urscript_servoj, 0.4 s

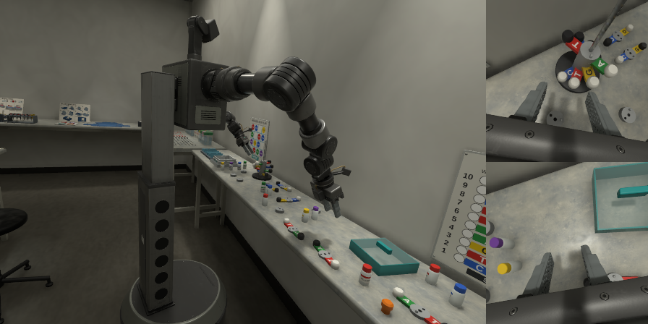R joints 77 100 -119 111 -21 -19 -79, 337 -624 119, 47 -10 -88, -23 -97 -1, 42. L joints 69 48 -93 105 -33 -14 -102, 559 186 147, 38 -52 -77, -81 -59 -1, 58. Torso joints 841. Base. Camera -413 -1085 467, 57 79 -24, 82 -56 9
servoj([1.3516, 1.7492, -2.0732, 1.9369, -0.3752, -0.3296, -1.3717]) # right
rq_move(158) # right
servoj([1.2120, 0.8460, -1.6303, 1.8344, -0.5824, -0.2475, -1.7740]) # left
rq_move(120) # left
set_torso([0.841])
set_base([0.000, 0.000, 0.0000])

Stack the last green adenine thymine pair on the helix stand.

servoj([1.3767, 1.7341, -2.1034, 1.6713, -0.4255, -0.2500, -1.1307]) # right
servoj([1.2555, 0.8916, -1.6536, 1.7792, -0.6951, -0.1733, -1.7897]) # left
set_base([0.000, 0.000, -0.0001])
